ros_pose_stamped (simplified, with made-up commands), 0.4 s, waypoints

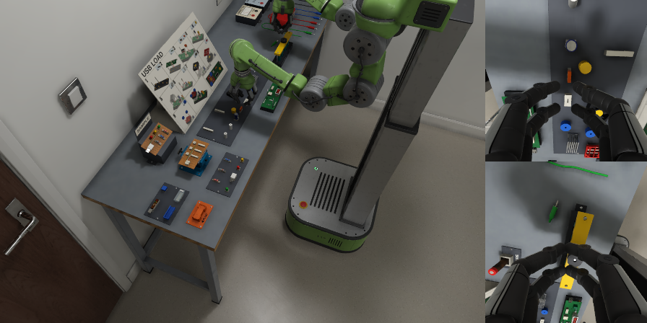R 468 -287 985, 0 0 -100, -97 -22 0, 0, tips 18 -7 146, 18 6 146, -18 5 146, -18 -8 146. L 489 120 910, -1 -7 -100, 100 -1 -1, 16, tips 18 16 146, 18 -16 147, -18 -16 147, -18 16 146. Base. Camera 75 1136 1997, 22 -54 -81, -93 -38 -1
right_pose: {position: {x: 0.4681, y: -0.2871, z: 0.9854}, orientation: {x: 0.782, y: -0.624, z: -0.002, w: 0.001}}
right_gripper: {position: 0.0000}
right_thumb: {thumb_x: 0.0185, thumb_y: -0.0070, thumb_z: 0.1459}
right_index: {index_x: 0.0184, index_y: 0.0059, index_z: 0.1460}
right_middle: {middle_x: -0.0184, middle_y: 0.0053, middle_z: 0.1460}
right_ring: {ring_x: -0.0184, ring_y: -0.0077, ring_z: 0.1459}
left_pose: {position: {x: 0.4887, y: 0.1204, z: 0.9100}, orientation: {x: 0.709, y: 0.704, z: -0.027, w: 0.022}}
left_gripper: {position: 0.0161}
left_thumb: {thumb_x: 0.0184, thumb_y: 0.0161, thumb_z: 0.1463}
left_index: {index_x: 0.0184, index_y: -0.0160, index_z: 0.1468}
left_middle: {middle_x: -0.0184, middle_y: -0.0158, middle_z: 0.1467}
left_ring: {ring_x: -0.0184, ring_y: 0.0158, ring_z: 0.1461}
base: {forward: 0.0000, left: 0.0000, turn_left: 0.000}

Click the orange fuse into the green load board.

right_pose: {position: {x: 0.4682, y: -0.2870, z: 0.9853}, orientation: {x: 0.782, y: -0.624, z: -0.002, w: 0.001}}
right_thumb: {thumb_x: 0.0185, thumb_y: -0.0045, thumb_z: 0.1448}
right_index: {index_x: 0.0184, index_y: 0.0030, index_z: 0.1451}
right_middle: {middle_x: -0.0184, middle_y: 0.0021, middle_z: 0.1444}
right_ring: {ring_x: -0.0184, ring_y: -0.0037, ring_z: 0.1441}
left_pose: {position: {x: 0.4927, y: 0.1232, z: 0.8765}, orientation: {x: 0.711, y: 0.703, z: -0.026, w: 0.023}}
left_gripper: {position: 0.0159}
left_thumb: {thumb_x: 0.0184, thumb_y: 0.0159, thumb_z: 0.1464}
left_index: {index_x: 0.0184, index_y: -0.0156, index_z: 0.1469}
left_middle: {middle_x: -0.0184, middle_y: -0.0162, middle_z: 0.1468}
left_ring: {ring_x: -0.0184, ring_y: 0.0161, ring_z: 0.1462}
base: {forward: 0.0001, left: 0.0000, turn_left: 0.000}
